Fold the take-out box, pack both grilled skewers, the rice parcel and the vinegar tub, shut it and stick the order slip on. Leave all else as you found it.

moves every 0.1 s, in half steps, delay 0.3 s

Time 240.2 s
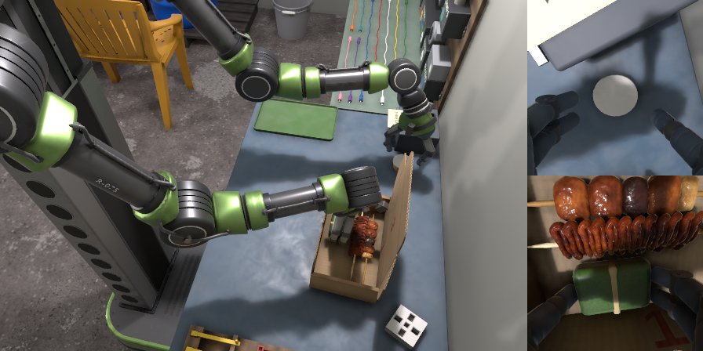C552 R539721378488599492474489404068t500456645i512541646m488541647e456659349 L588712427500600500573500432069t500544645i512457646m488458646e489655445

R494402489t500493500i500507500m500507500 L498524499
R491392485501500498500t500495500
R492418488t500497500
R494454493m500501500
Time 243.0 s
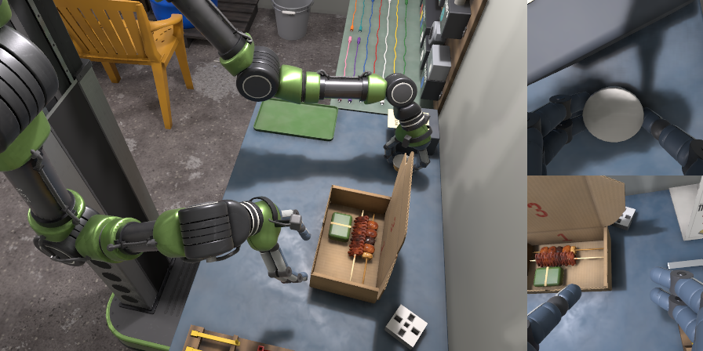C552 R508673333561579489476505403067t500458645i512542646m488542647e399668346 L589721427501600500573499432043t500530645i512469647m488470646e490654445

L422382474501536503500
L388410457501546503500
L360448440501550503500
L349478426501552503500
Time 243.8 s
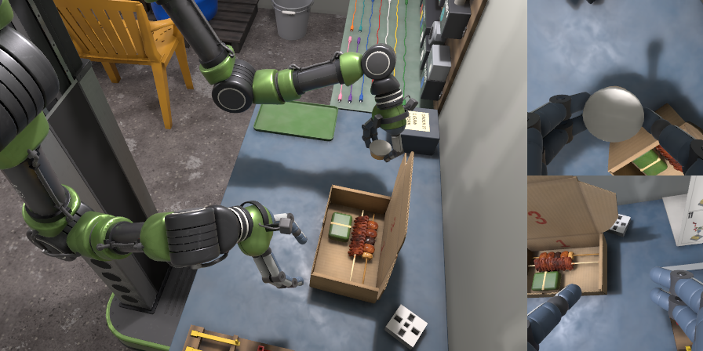C552 R507672331563576488476505403067t500458645i512542646m488542647e395667348 L563695416500600501544500410042t500530645i512469646m488471646e475662444

L430512337499552502500
L435512333497552501500
L436512334497552501500
L438512339497552501500
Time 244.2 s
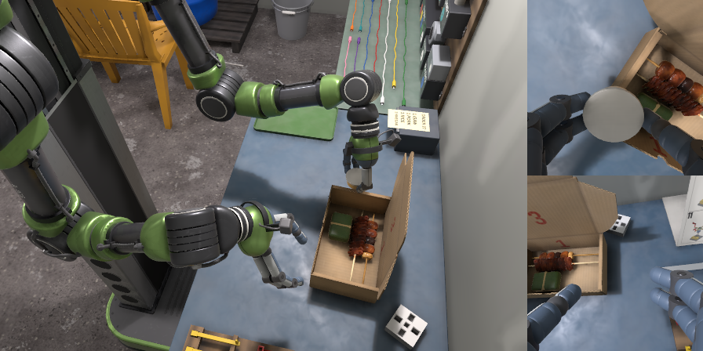C552 R507671331563576488476505403067t500458645i512542646m488542647e395668348 L547697393500600501514501401042t500530645i512469646m488471646e467665439

L446510362498544499500
L457506391496536498500
L473502433
L486500467497510501500
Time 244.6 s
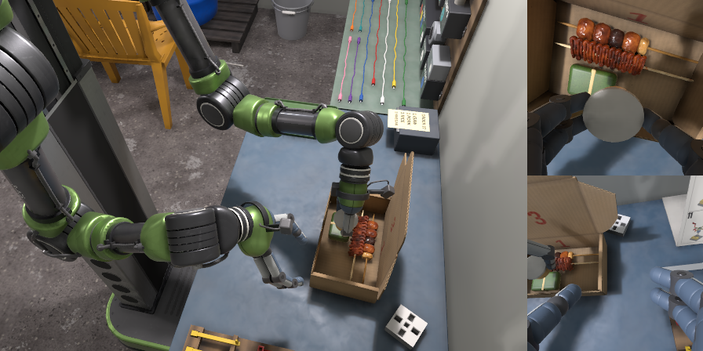C552 R507671331563576488476505403067t500458645i512542646m488542647e395668348 L537699365500600501484501401042t500530645i512469646m488471646e469663430

hold
hold
hold
hold
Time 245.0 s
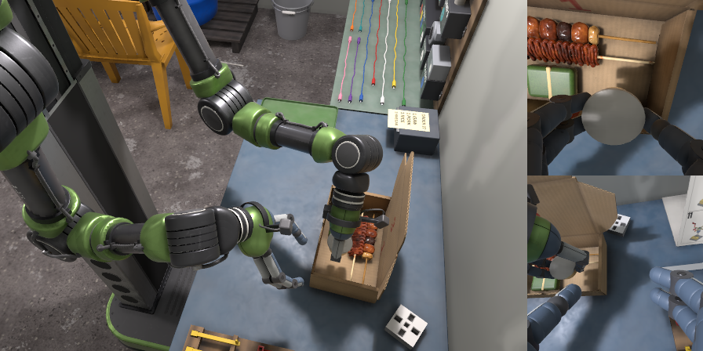C552 R507671331563576488476505403067t500458645i512542646m488542647e395668348 L532700353500600500472500404041t500529645i512470646m488472646e471660423

hold
hold
R498500504 L500500504
hold
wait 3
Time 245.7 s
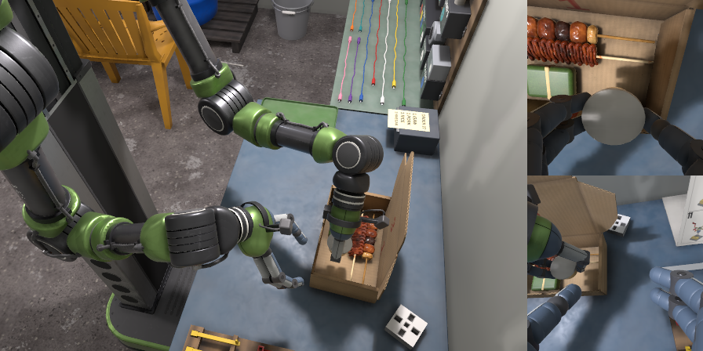C552 R507671331563576488476505403067t500458645i512542646m488542647e395668348 L532700353500600500472500404041t500529645i512470646m488472646e471660423

L497522501
L497546501
L497566501
L498572499
L498568499
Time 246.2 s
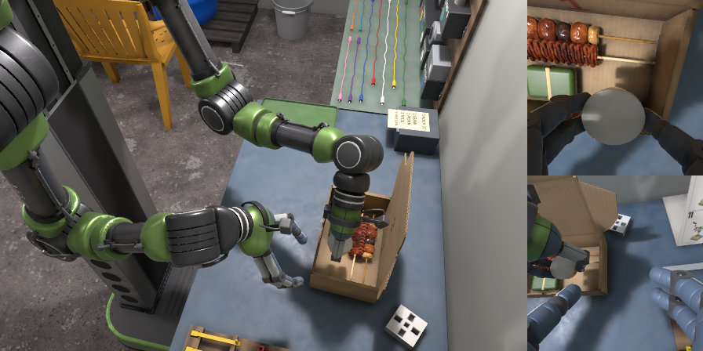C552 R507672331563576488476505403067t500458645i512542646m488542647e395667348 L532701353500600500472500404041t500529645i512470646m488472646e471660423

L498560499
L502550501
L504540500
L504524500
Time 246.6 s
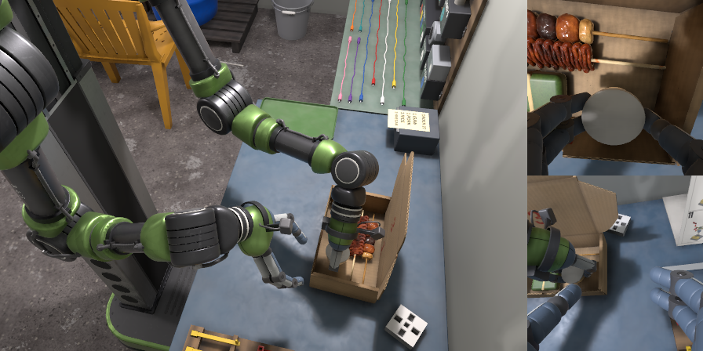C552 R507672331563576488476505403067t500458645i512542646m488542647e395667348 L532713353499600500472500404041t500529645i512470646m488472646e470661424

L500512500
hold
hold
hold
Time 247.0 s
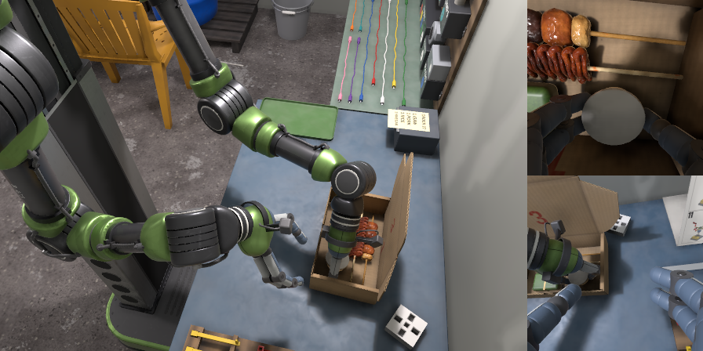C552 R507672331563576488476505403067t500458645i512542646m488542647e395667348 L533720353499600500472499404041t500529645i512470646m488472646e471660424

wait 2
Lt500497499i500504499m500503499
Lt500501500i500501500m500501500
Lt500502500i500498500m500498500
Lt500502500i500497500m500497500
Lt500503500i500496500m500495500
Lt500508500i500492500m500491500
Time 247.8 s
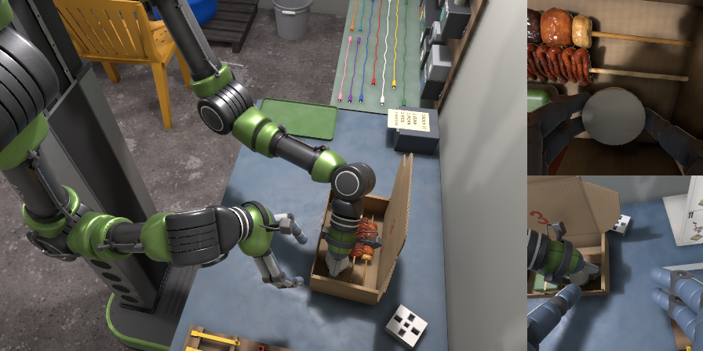C552 R507672331563576488476505403067t500458645i512542646m488542647e395668348 L533721353500600500472499404042t500530645i512470646m488472646e470660424

Lt500512500i500491500m500490500
Lt500513500
Lt500510500i500497500
Lt500507500
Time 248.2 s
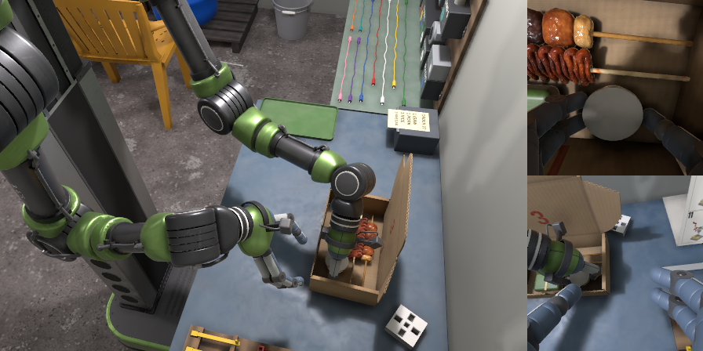C552 R507672331563576488476505403067t500458645i512542646m488542647e395667348 L533721353500600500472500404057t500537645i512462646m488463646e470660424

hold
Lt500502500
Lt500500501
Lt500498501
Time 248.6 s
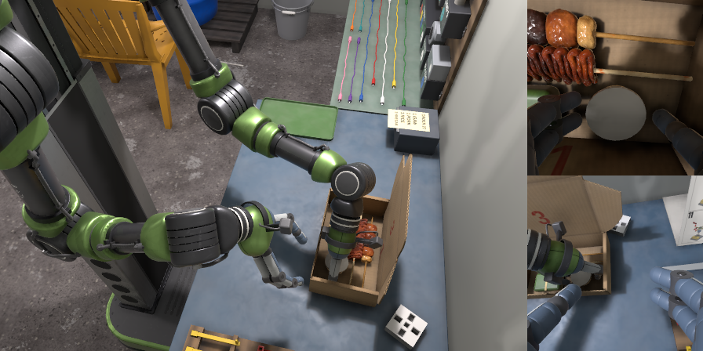C552 R507672331563576488476505403067t500458645i512542646m488542647e395667348 L533721353500600500472499404070t500547645i512459646m488460646e470660424

Lt500497501
Lt500496500
L499496502
R497490501e503492499 L499488502t500497499e501490498
R497474501e503476499 L499474502e501474498
R499454502e504460500 L499456502t500499500e501458498
R499440502e508450497 L499440502e500448500
R499436502e508448497 L499436502e500446500
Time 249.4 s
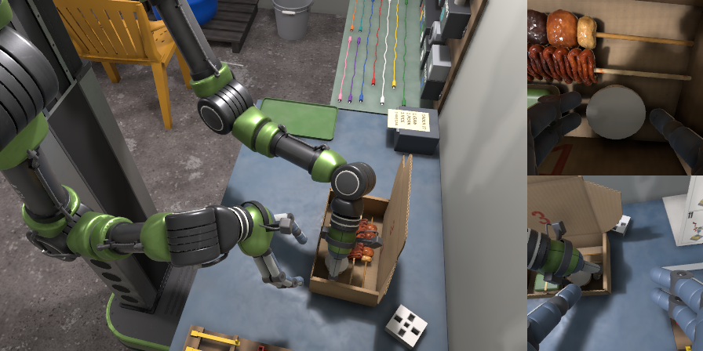C552 R507670331563576488476505403067t500458645i512542646m488542647e395666348 L533719353500600500472500404065t500542645i512459646m488459646e471659424

R497438501e507448499 L497438501e500446500
R497444501e503448499 L497444501e501446498
R497446501e503448499 L497446501e501446498
R499450502e500448500 L499450502e503446499
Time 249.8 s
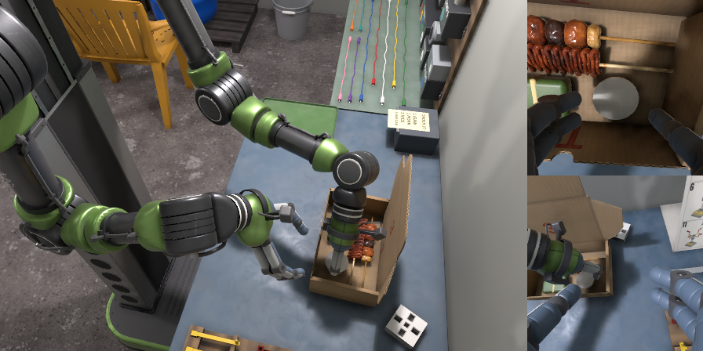C552 R507661331563576488476505403067t500458645i512542646m488542647e396660348 L533710353500600500472500404065t500542645i512459646m488459646e470653424

R499458502e497446503 L499460502e503446499
Re495462502 L499476502e503462499
hold
hold
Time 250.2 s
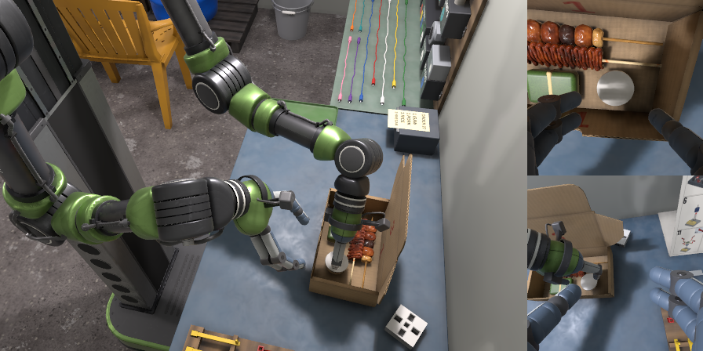C552 R507652331563576488476505403067t500458645i512542646m488542647e396651348 L533701353500600500472500404065t500542646i512459646m488459646e470644424

hold
R517524490500488509500 L514486528497508497500
R539554480501476518500 L528474561494516493500
R571586468504460530500 L541460604489528491500
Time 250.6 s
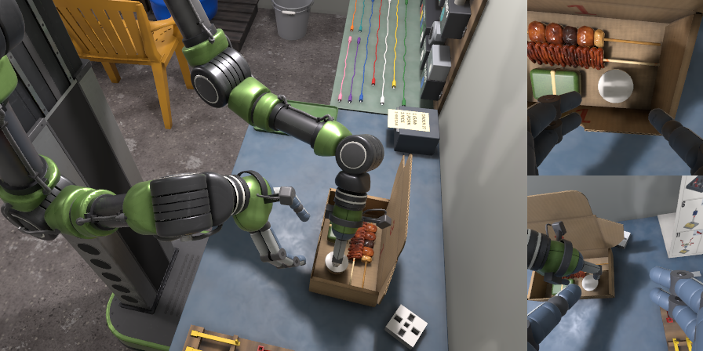C552 R507651331563576488476505403067t500458645i512542646m488542647e395646348 L533699353500600500472500404065t500542646i512459646m488459646e471639424

R597602464506450536500 L548452633482538487500
R617602469512444536500 L556448645477544483500
R624592477516444533500 L563448642473544481500
R615576483518450528500 L578448634470546478500
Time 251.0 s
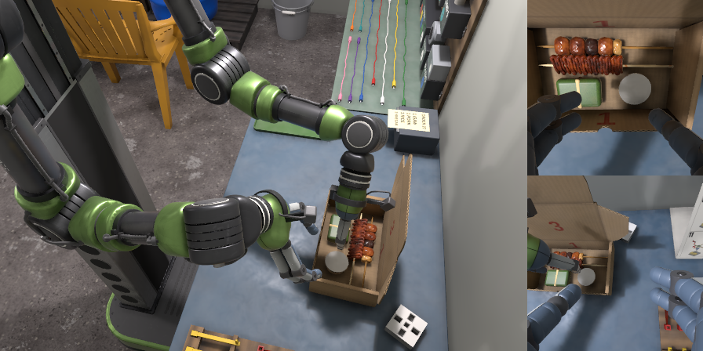C552 R515661328555583498490504401067t500458645i512542646m488542647e406648345 L538695364503600495462497408065t500542646i512459646m488459646e470640428

R595560488517458521500 L596448624467546476500
R560540494511472514500 L595454606468540475500
R529520498 L582462585472532479500
L552474556482520486500
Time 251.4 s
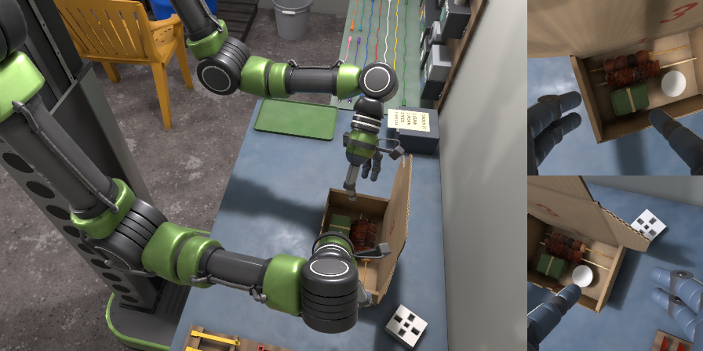C552 R535677324536591521520514403067t500458645i512541646m488542647e437645331 L550687387511597477438489422065t500542646i512459646m488459646e471642438

L526484529491510491500
hold
hold
Ri500499500
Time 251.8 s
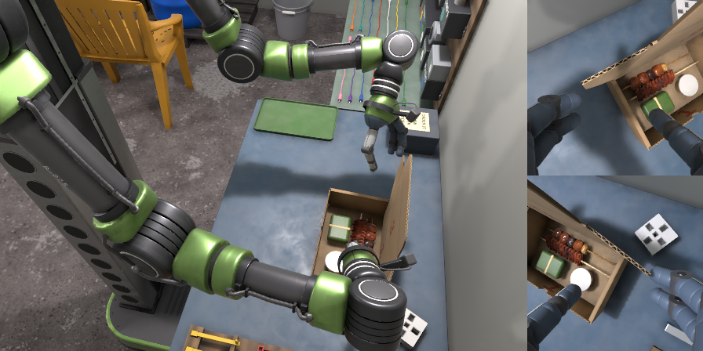C552 R541681324530592527528519406067t500458645i512542646m488542647e450640326 L563681400516590460424486437065t500542646i512459646m488459646e481638443

Ri500498500
hold
Rt500503500i500499500m500498500 L498498499t500497500i500503500m500503500
R514498493502500501500t500505500i500496500m500497500 L512498492502500505500t500496500
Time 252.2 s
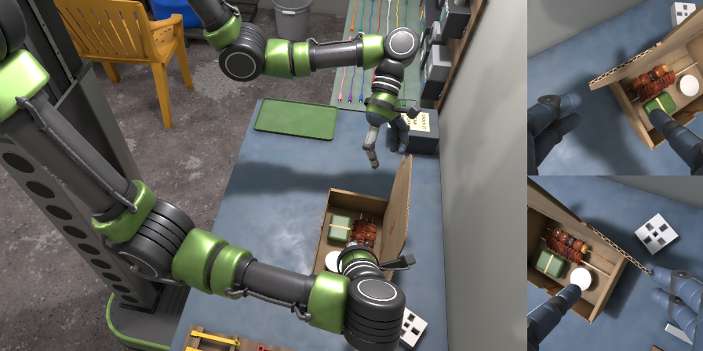C552 R541681324530592527528519406067t500458645i512542646m488542647e450640326 L564680400517590459424486437065t500542646i512459646m488459646e482638444

R535498485501498503500t500513498i500490499m500490499 L531498481502500510500t500498500i500502500m500502500
R554498476502498505500t500519496i500484498m500485498 L547498473504498515500t500494499i500504500m500504500
R559498476t500498500i500500501m500499500 L551498468504498515500t500499500i500501500m500501500
R547498493500498504500i500505501m500505501 L535498465503498512500t500501500
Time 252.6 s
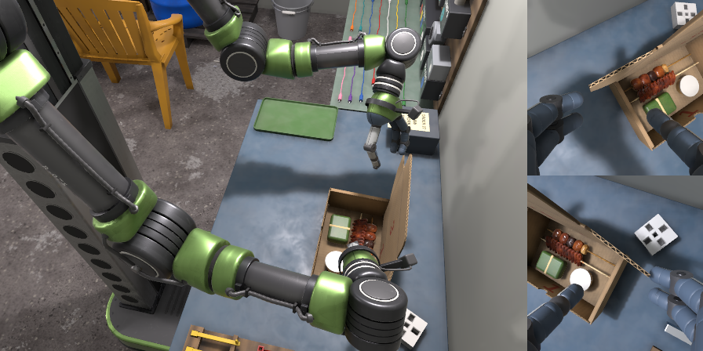C552 R542681323530592527528519406062t500461645i512540646m488540647e450639326 L565680400515590460424485437061t500540646i512461646m488461646e483637444

R529498518 L511496461i500499500m500499500
R516496538 L490496458
R508494545 L482496457
R507494534504504506500 L486496467499494506500
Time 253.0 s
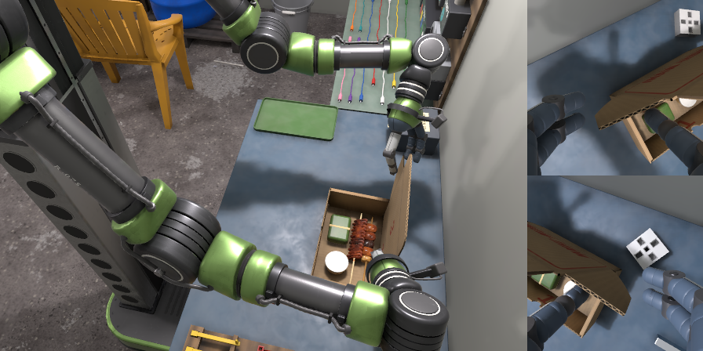C552 R552681320526592528529521407055t500464645i512536647m488536647e461633321 L573681394508592462426480436058t500538645i512463646m488463646e494630441

R504496520509510515500 L495496482502488516500
R505496504513516521500 L501496492502484525500
R502496501513518525500 L503496497503482528500
R498496499513520525500 L499494502502480529500
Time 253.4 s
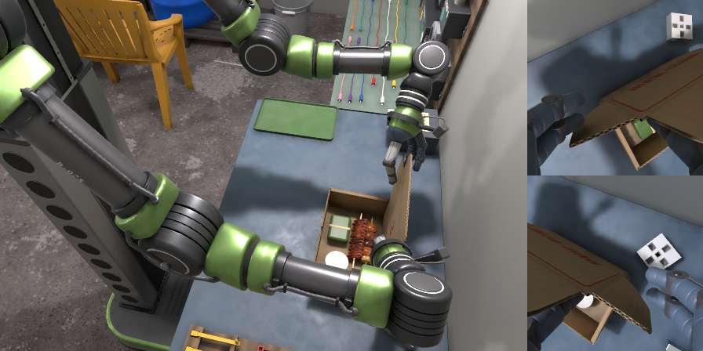C552 R553680327525593529528522406059t500461645i512538647m488538647e462632323 L570680388507592462427478435060t500539645i512463646m488462646e494629438

R495494502511522525500 L495494502503478528500
R489496504507528523500 L488496503507472523500
R486498507501534522500 L484498502510468517500
R485500509496538518500 L482498501511462514500
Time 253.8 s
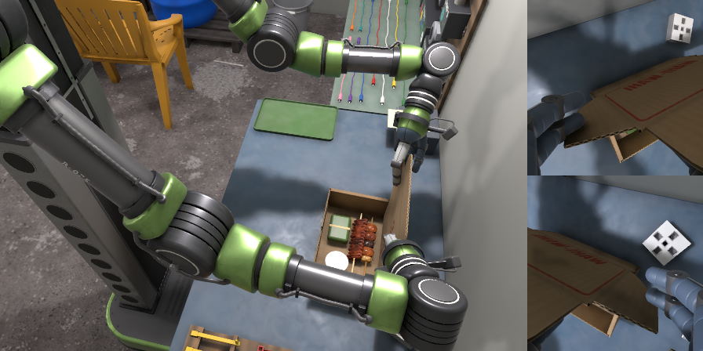C552 R554680327514593534514532406060t500461645i512538647m488538647e466630322 L571680387495593464439469427060t500539645i512463646m488462646e499626437

R484500511495540515500 L481500498513460510500
R485500513492540512500 L480500495512458508500
R486502518491540511500 L479502493514458504500t500499500
R487502520490542509500 L479504488514458502500
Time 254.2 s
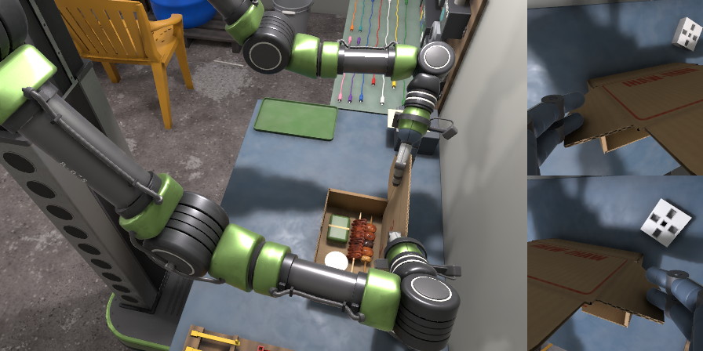C552 R552680328509594532491533406060t500461645i512538647m488539647e464631323 L569680388492594468458467415060t500539645i512463646m488461647e497628437

R489502524489542506500t500499501m500498499 L478504486515458500500m500502500
R491502529490542502500 L478502481512458499500t500501500
R493502534489542500500 L478502475509458495500
R497500540490538493500t500498500 L477500468503462488500
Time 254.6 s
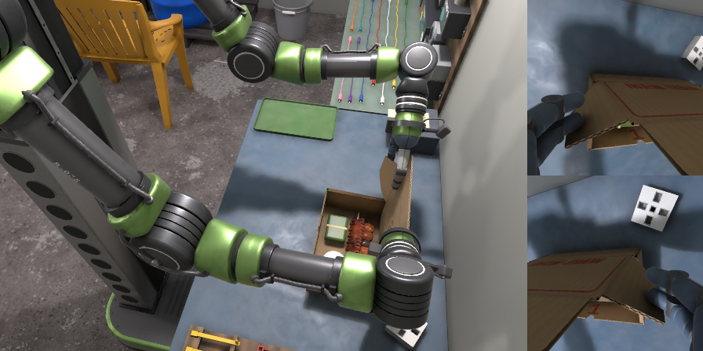C552 R550680330510596525467527409060t500462645i512538647m488539647e457636327 L566680386496596474480474406059t500538645i512463646m488461647e488634438

R498500543490530487500m500498500 L477498463501470483500t500503501
R493500516496508494500m500497500 L485498489500492491500m500503500
R485500480505482504500t500498500 L498500525498518505500t500503501
R482496446512456508500m500496500 L509496554494542508500t500503500
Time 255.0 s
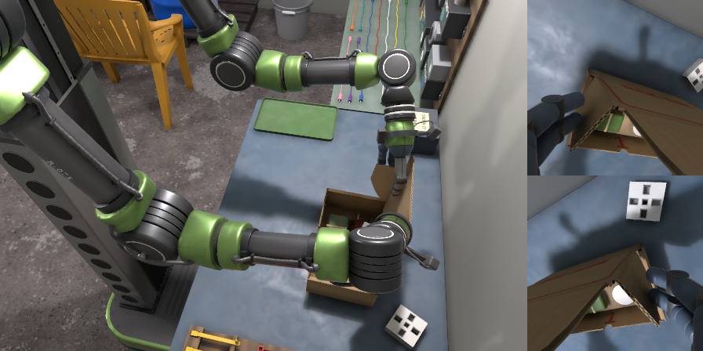C552 R550681335516598516447522418060t500462646i512538647m488539646e449641332 L563681382506597478501478402058t500537645i512463646m488461647e478639437

R483490435518442504500 L512488567488556501500t500501500
R483474449516450498500t500501500 L494468557487544475500t500499500m500503500
R480460471m500499500 L467448540490522449500m500501500
R479448488503488499500m500501500 L445432521492502431500m500499500
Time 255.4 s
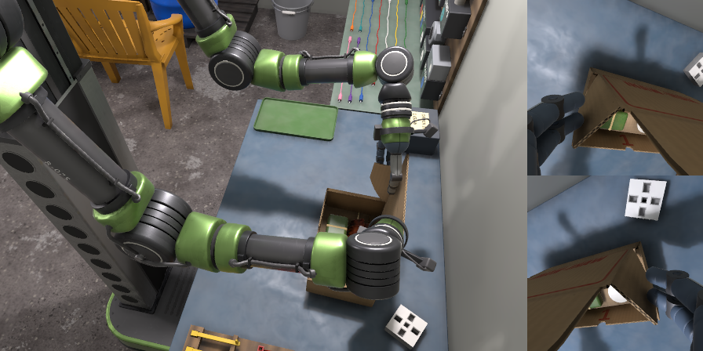C552 R547681331512597522461525411061t500460646i512538647m488537646e451639329 L563680387502597475486476404061t500541646i512463646m488463647e480638439

R480446491m500502500 L441416491490494414500t500499499m500498500
R488448484 L450408460488494405500
R500456470 L472408422483498405500
R507466459 L493414394482502409500
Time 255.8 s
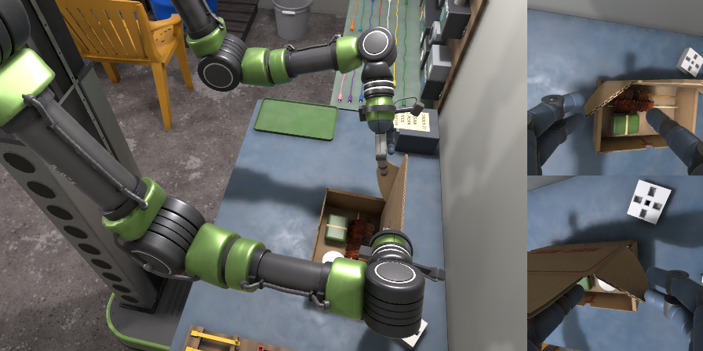C552 R545674327510596527473529408060t500461646i512538647m488536646e454638326 L559672392526591469471477407059t500539646i512462646m488463647e469643443

R510472458 L511422378482504413500
R506478463 L519432379483504416500
R502482477 L526448398482502426500
L532468424483502440500
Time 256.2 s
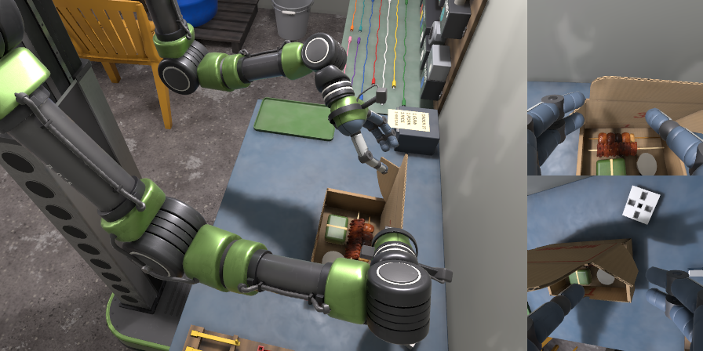C552 R545667321510596527473529408060t500461646i512538647m488538646e457636323 L556655376573557462461489409059t500539645i512462646m488462647e445648446

L526484457489500462500
L515494481
hold
L498498499499500497500
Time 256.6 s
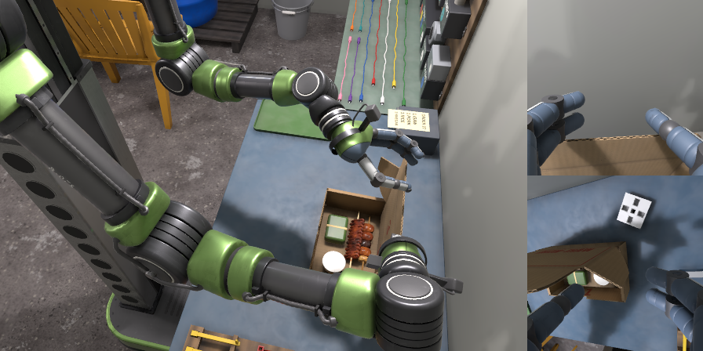C552 R545665318510596527473529408060t500461646i512538647m488538646e458635321 L561648362587526457457496410059t500539645i512462646m488462647e445648445

L497500501
L497500501
hold
Rt500494500i500506500m500506500 L497508501
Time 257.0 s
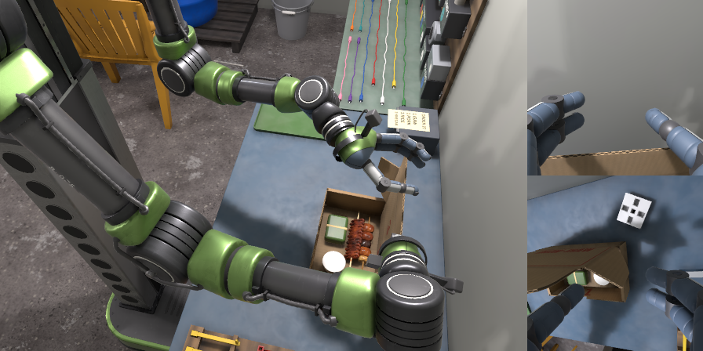C552 R545665318510596527473529408060t500461646i512538647m488538646e458635321 L562647361588520457457497410059t500539645i512462646m488462647e447648444

L496526498
L485536500500502500500
L469532506
L453520512
